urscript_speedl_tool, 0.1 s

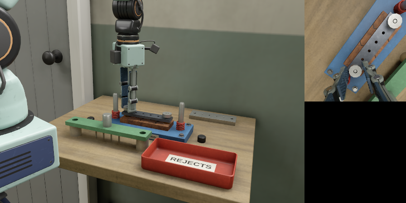R -65 273 802, 1 100 0, 51 0 -86, 35. Base. Camera 355, 1 31 95, 100 -3 0

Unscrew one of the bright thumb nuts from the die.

speedl(in_tool([0.001, 0.007, 0.003, -0.01, -0.02, 2.12]), a=5)
rq_move(184)
set_base([0.000, 0.000, 0.00])
